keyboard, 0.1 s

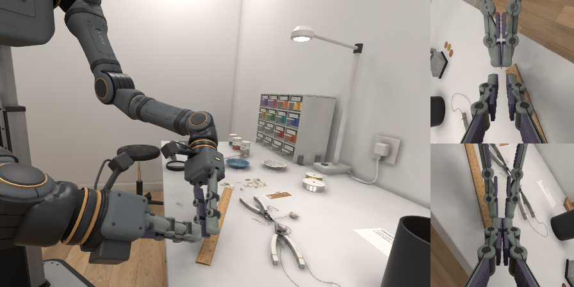R -26 219 308, 76 43 49, 64 -64 -42, 0. L 2 225 342, 13 63 -76, -65 63 41, 11. Camera 272, 2 22 98, 100 -7 0

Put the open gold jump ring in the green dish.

L> s1
